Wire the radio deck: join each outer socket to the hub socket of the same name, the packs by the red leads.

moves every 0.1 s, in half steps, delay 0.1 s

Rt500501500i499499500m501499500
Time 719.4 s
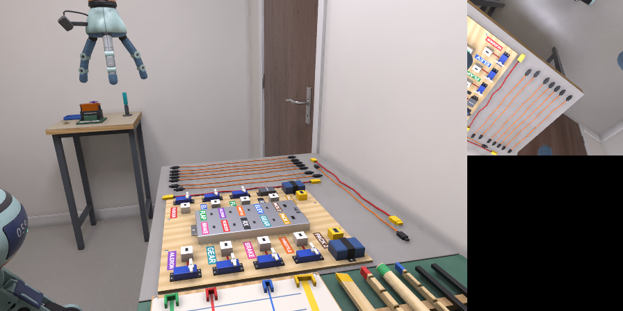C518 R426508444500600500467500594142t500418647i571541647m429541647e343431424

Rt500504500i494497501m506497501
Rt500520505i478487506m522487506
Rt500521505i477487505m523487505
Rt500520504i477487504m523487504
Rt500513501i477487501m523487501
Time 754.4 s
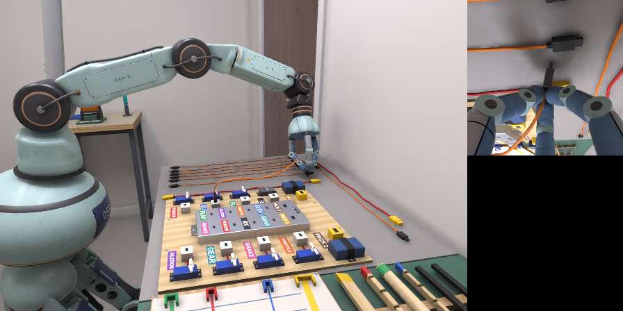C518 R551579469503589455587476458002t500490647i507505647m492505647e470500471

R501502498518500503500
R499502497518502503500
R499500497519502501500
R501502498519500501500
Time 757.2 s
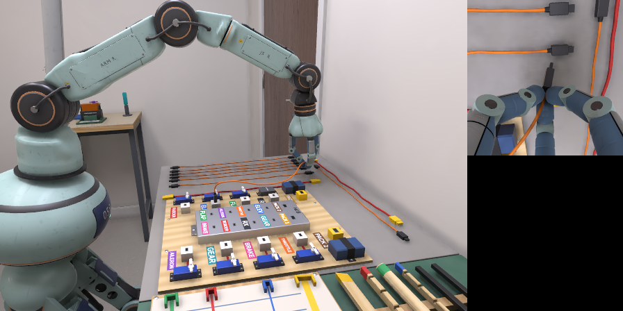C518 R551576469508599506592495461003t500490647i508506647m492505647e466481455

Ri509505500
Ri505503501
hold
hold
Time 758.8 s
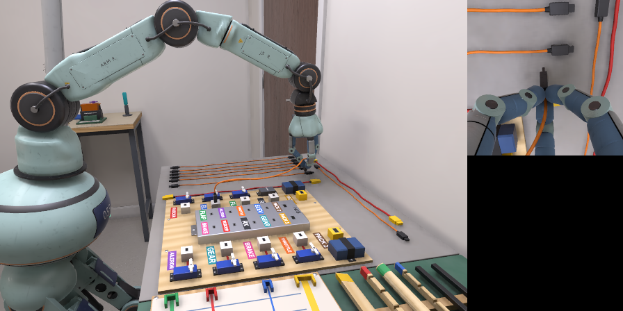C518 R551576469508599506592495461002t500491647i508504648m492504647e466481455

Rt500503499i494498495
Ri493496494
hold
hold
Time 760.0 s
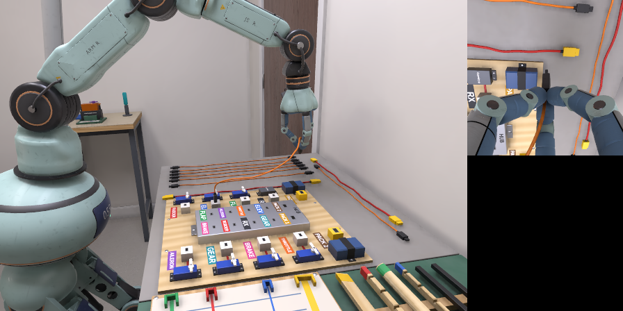C518 R541556452508600503596493473001t500493646i507506646m492505647e455464448

R444500404492480503500
R445500407492480503500
R445506407492478503500
R446518409492478503500
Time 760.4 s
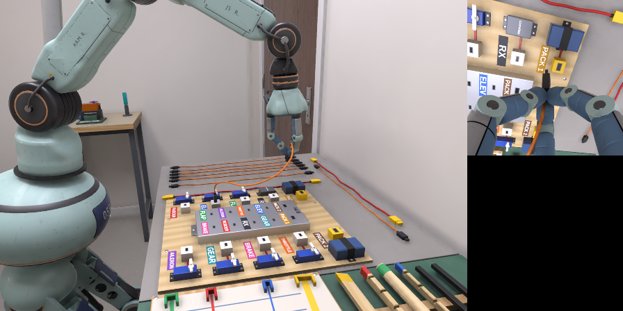C518 R529555431506600499599494489001t500493646i507506646m492505647e447456441

R452538416492482503500
R457556429492484503500
R469564449495488502500
R480558468497494503500
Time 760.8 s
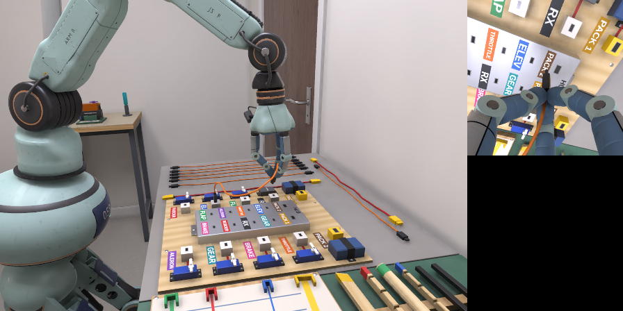C518 R519562413505600494600495504001t500493646i507506646m492505647e445454435

R493534486497498501500
hold
R499500502
hold
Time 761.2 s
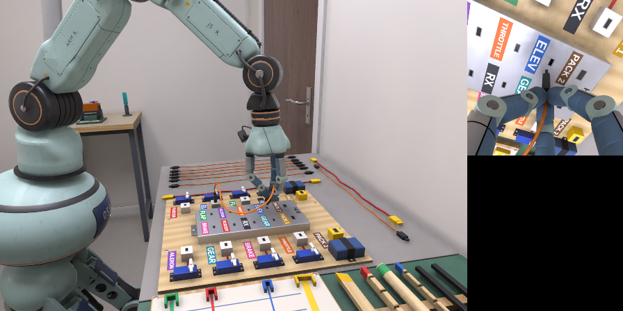C518 R517570408504600493600496507001t500493646i507506646m492505647e447457432

hold
hold
hold
hold
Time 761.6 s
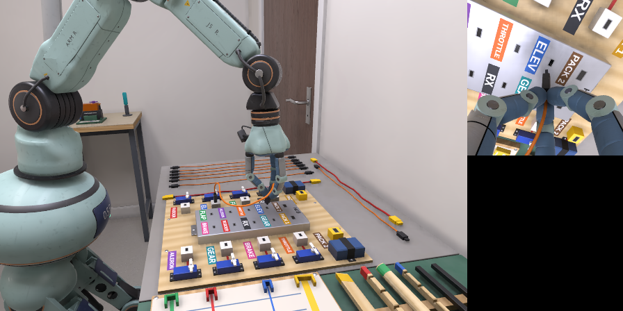C518 R516570409504600493600496507001t500493646i507506646m492505647e447457433

hold
hold
hold
R502500501502516501500
R502500501502532501500
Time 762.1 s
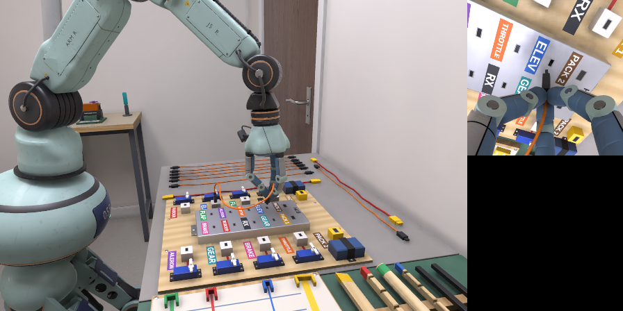C518 R516570409504600493600496507001t500493646i507506646m492505647e447457433

R504500501502544501500
R504500501502550501500
R504502501502544501500
R503502499500534500500
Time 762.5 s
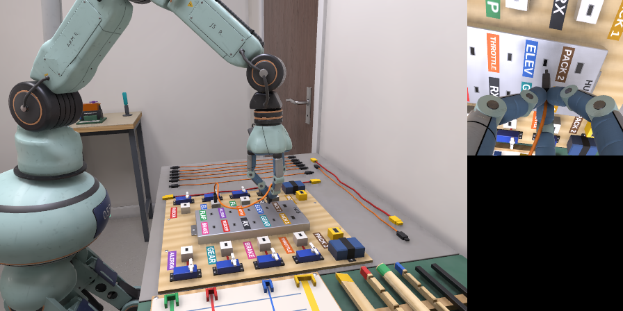C518 R517570409502600493597497477001t500493646i507506646m492505647e448458432

R502500501500518500500
hold
R500500500
hold
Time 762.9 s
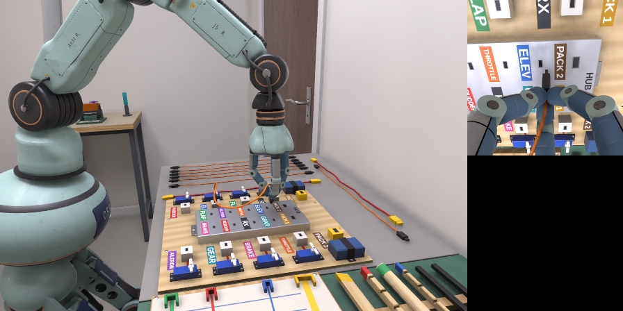C518 R517570409500600494592497462001t500493646i507506646m492505647e449459432

R498500499
R491504505
R487510510
R491510507
R496508500
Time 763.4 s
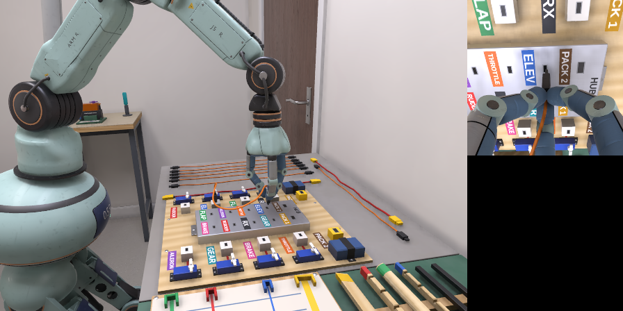C518 R515572410500600494592497462001t500493646i507506646m492505647e448458433

R500508496
R500508496
R501508496
R501508496
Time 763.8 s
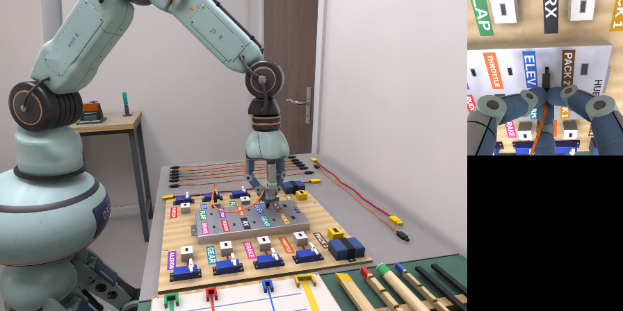C518 R515574410500600494592497462001t500493646i507506646m492505647e449459432

R501508496
R499508497
Rt500498501i499496501
R500504500t500497501i499494501
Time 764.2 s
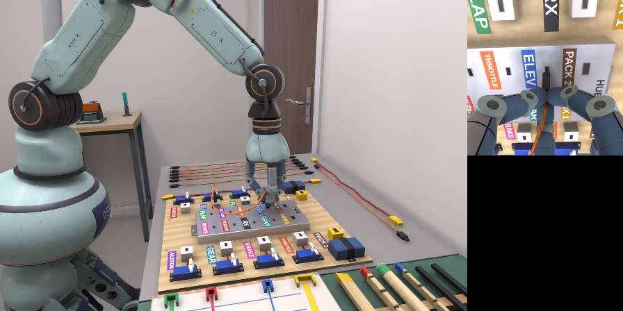C518 R515575409500600494592497462001t500493646i507506646m492505647e449460432

Rt500496502i498492501
Rt500497501i498492500
Rt500499500i499493499
Rt500502499i499494498
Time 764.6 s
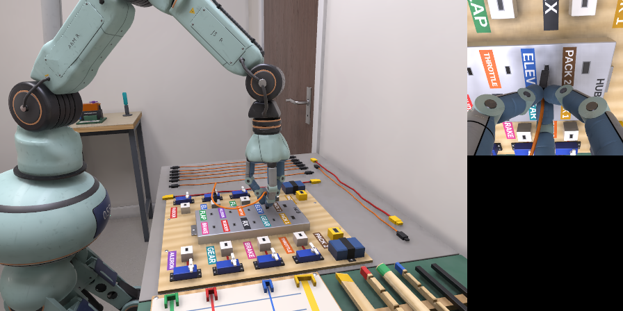C518 R516575409501600494592497462002t500489648i507502648m492504647e450460432

hold
hold
hold
hold
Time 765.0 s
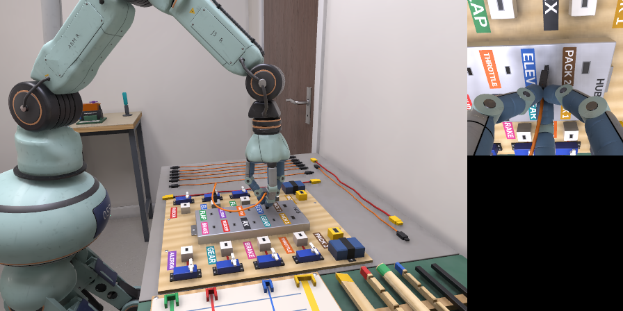C518 R516575409501600494592497462002t500489648i507502648m492504647e449460432

hold
hold
R501494503
R503484503
R507480503t500503499i500503498
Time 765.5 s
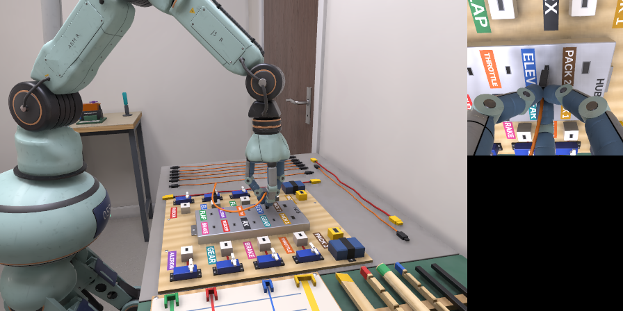C518 R516574409501600494592497462002t500489648i507502648m492504647e449459432

R511480500t500505498i501506498
R509488499t500507497i503508498
Rt500503498i500501499
Rt500501499i499498500
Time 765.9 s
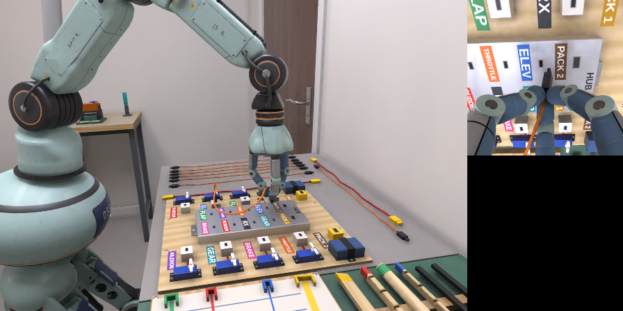C518 R517570409501600494592497462003t500492647i508507646m492505647e449459432

Rt500499501i498495501
Ri497493501
Ri498497500
Ri499499499
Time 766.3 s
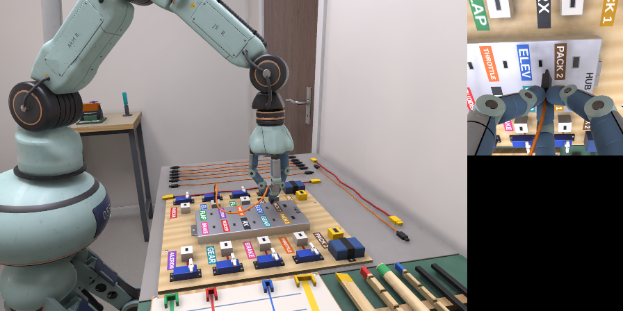C518 R517570409500600494592497462002t500491647i508505647m492505647e449459432

Rt500502499
hold
hold
hold
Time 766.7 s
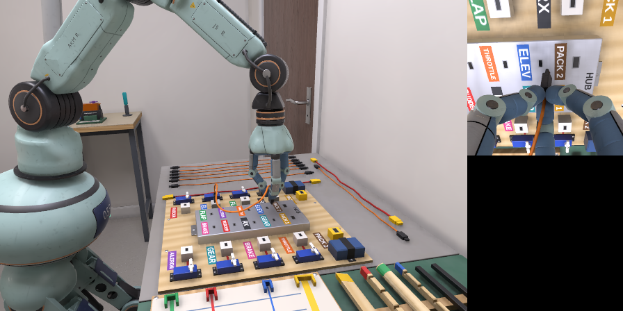C518 R517570409500600494592497462002t500491647i508505647m492505647e449459432

hold
R497500501500514500500
R497500501502530501500
R497498501502542501500
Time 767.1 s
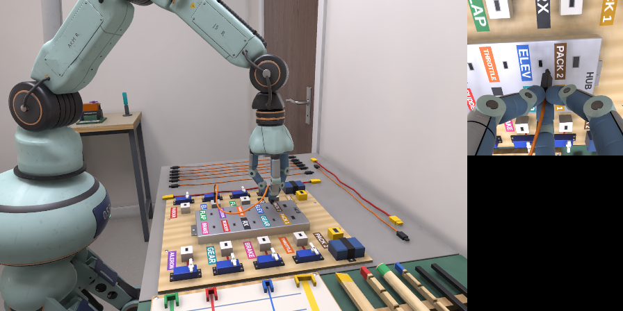C518 R517570409500600494591497458002t500491647i508505647m492505647e449459432

R497500501499546502500
R497500503499540502500
R497500501500530500500
R498498499500516500500
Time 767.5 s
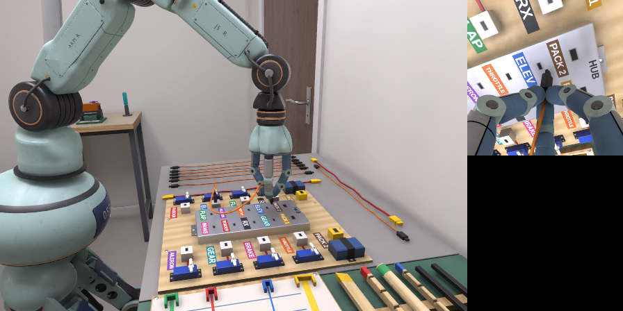C518 R516570410497600494573498432002t500491647i508505647m492505647e449459432

hold
hold
hold
R491506507
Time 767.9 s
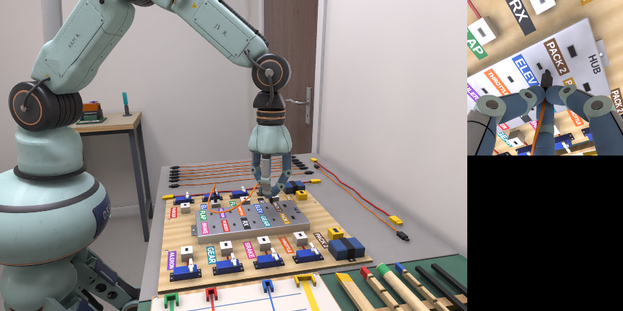C518 R516570409497600494568498427002t500491647i508505647m492505647e449459432

R484512513
R488512508
R494508500
R498508495
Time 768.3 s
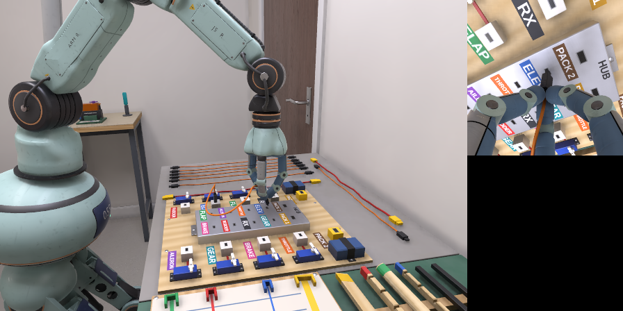C518 R514572411497600494568498427002t500491647i508505647m492505647e449459433

R500508496
R499508497
R499508497
R499510497t500502498
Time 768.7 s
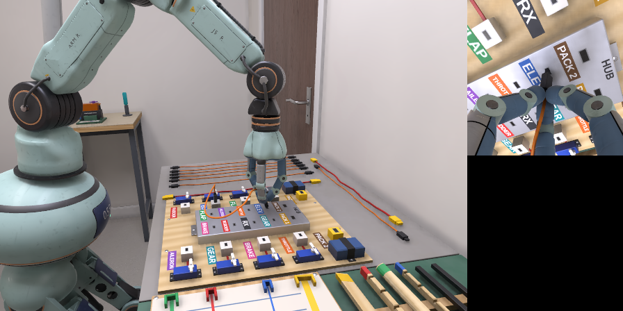C518 R514574410497600494568498427002t500491647i508505647m492505647e449459432

R499510497i498498499
Rt500503498i498497499
R500506500i497496498
Rt500504499i496495499
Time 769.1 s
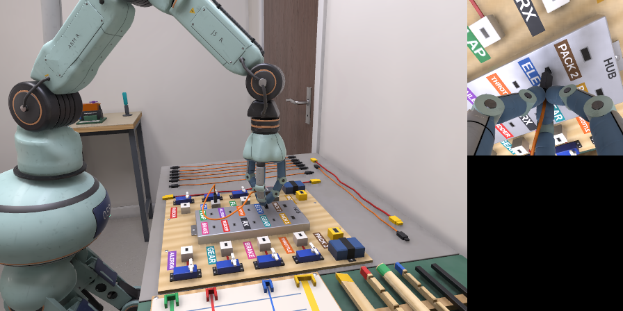C518 R513575410497600494568498427002t500491646i508505647m492505647e450460432

Ri496494498
hold
R502504505502502501500
R503502508503504499500
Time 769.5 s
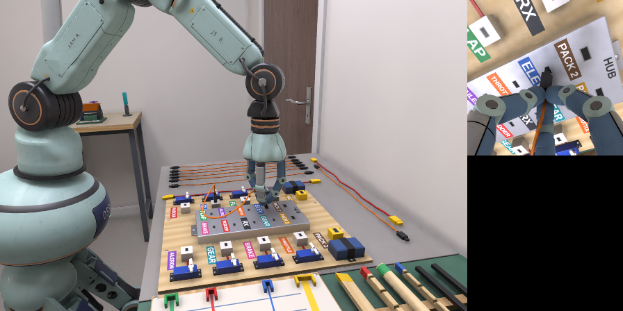C518 R513574410497600495568498427002t500492647i508505647m492505647e449459432

R505500509503504497500
R506500511503504497500
R508500512503506497500t500501500i499499499
R508500512505506498500i499498498
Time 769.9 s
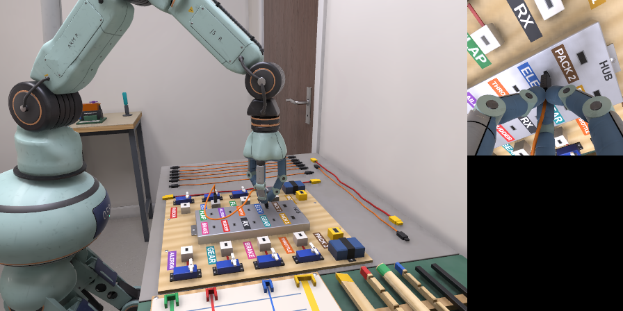C518 R514574411499600497566499425001t500492647i507505647m492505647e449459432

R506502511505504498500i499497498
R505504509503504499500i499498499
R504506506t500499500
R502506505500504500500t500498500
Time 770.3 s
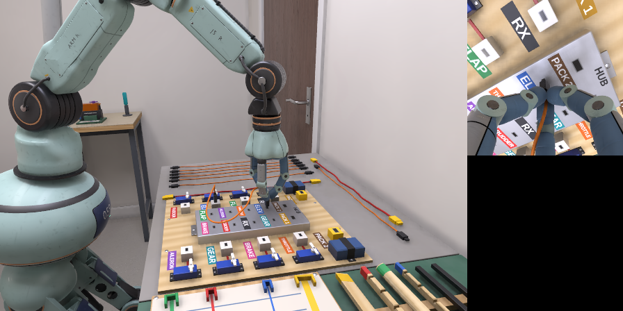C518 R515573413500600500563500422001t500493646i508506647m492505647e449459432

R500508504500520500500
R499508502502530501500t500498501m502498499
R499508502502506501500m502498499
R498510499500474500500t500500501m503497498
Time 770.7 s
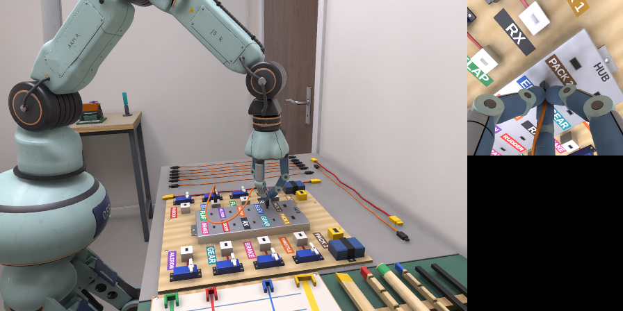C518 R515574414500600500553500415002t500491646i508505647m492504647e449459432

R498512499500458500500
R501514498500460500500t500501501m504497498
R503514499500488500500
R502516501500516500500t500501500m500501501
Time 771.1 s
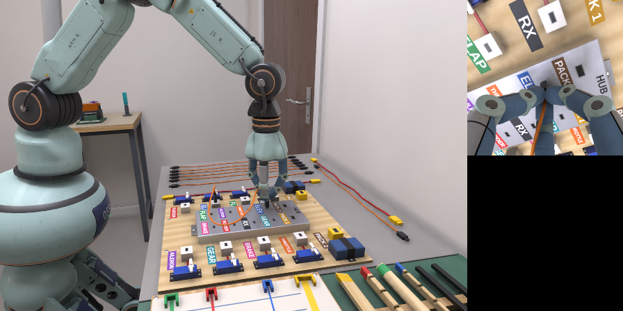C518 R515574413500600500573500431001t500492647i508505647m493503646e449459432

R502520501500522500500t500501499
R501524503500514500500m499501501
R501526503t500501499
R501528503502502501500m498501502
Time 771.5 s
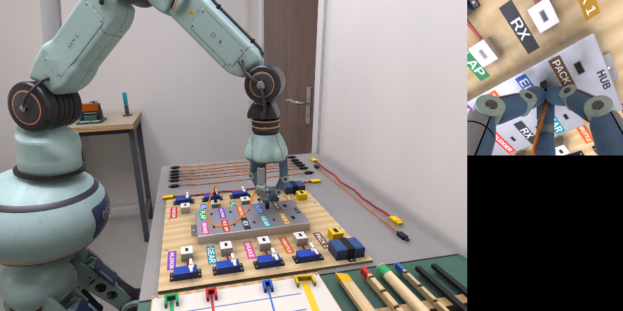C518 R515575413501600500564499423000t500492646i507505646m494504646e450460432

R503524503i499498500m497500503
R503518503
R503508503
R503498503t500501501i499499500m499500501
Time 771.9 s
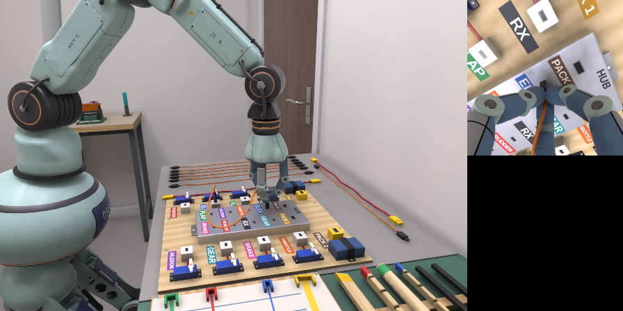C518 R515575413500600500563500423001t500491646i508505647m494504646e450460432

R501488503
R501480503m499500499
R500476500t500501499m501500499
R500478500
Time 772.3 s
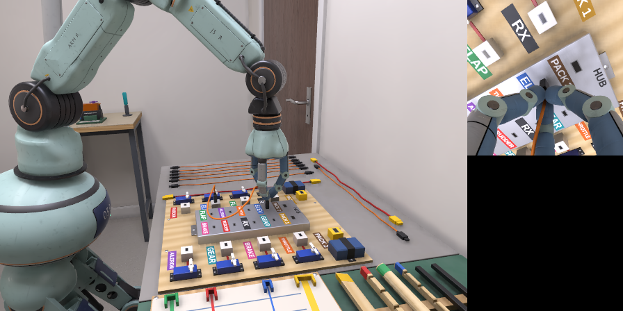C518 R516572414500600500563500423002t500491648i507504647m491505648e449459432

Rm502499499
R500496500
R500498500
hold
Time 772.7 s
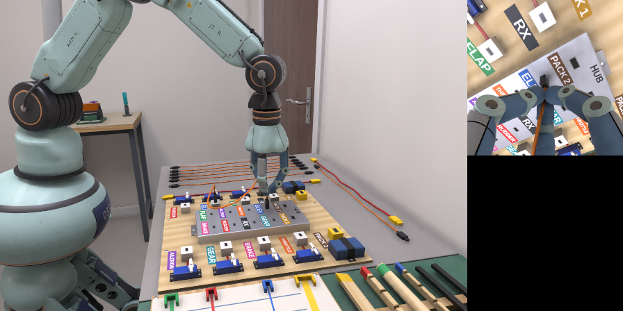C518 R516570413500600500563500423002t500491647i507504647m491505647e448458433

hold
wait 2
Rt500495500i506503500m495503500
Rt500487498i510505499m490505499
Rt500481502i511506501m488507501
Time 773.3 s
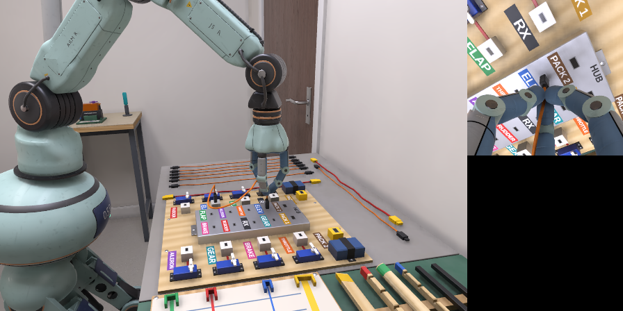C518 R516570413500600500563500423003t500490647i508505647m491506647e448458433

R500502500t500477503i515508503m485508502
Rt500473503i517510503m483509503
Rt500474500i516510502m484509502
Rt500476498i515509501m484509501
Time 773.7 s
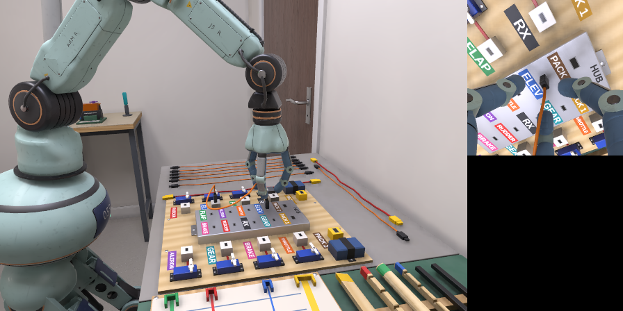C518 R516570413500600500563500423044t500465649i523513649m475514649e448458433

Rt500482497i515509499m485509499
Ri515509498m485509498
Ri515509498m486509497
Rt500499500i512507498m489506498
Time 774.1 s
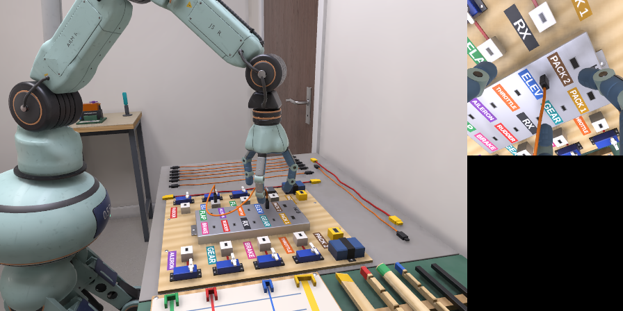C518 R516570413500600500563500423089t500440647i541524649m457524649e448458433

hold
R500496500i504502499
R500472500
R500446500
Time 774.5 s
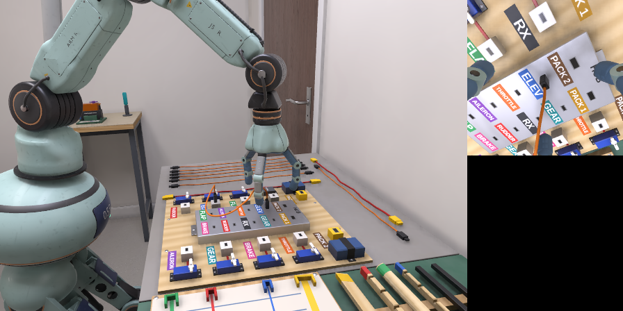C518 R516570413500600500563500423106t500438647i552530647m447530647e448458433

R500418500
R500402500
R500396500
R503398499
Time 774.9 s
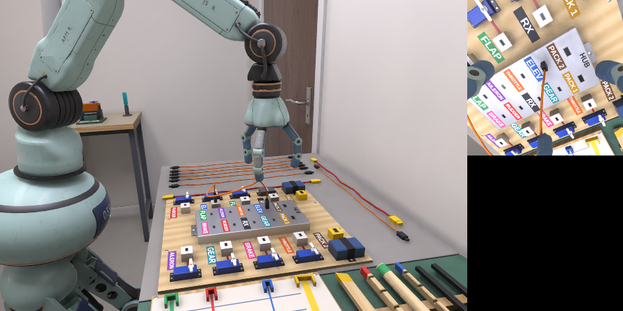C518 R515554414500600500563500423107t500438647i553531647m447530647e441452434

R503420499
R500442500
R500472500
hold
